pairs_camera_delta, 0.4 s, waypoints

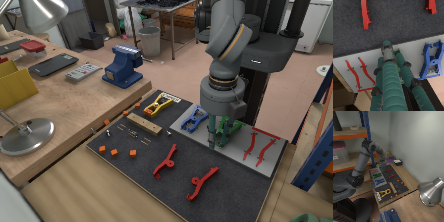R 145 84 590, 8 75 66, -99 -2 14, 32. Base. Camera 529, -7 -76 -65

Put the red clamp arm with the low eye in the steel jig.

position x=-31 y=+71 z=-55 rotation rx=-1.4 ry=-10.4 rz=-7.7 | base forward=+0 left=+0 turn_left=+0.0
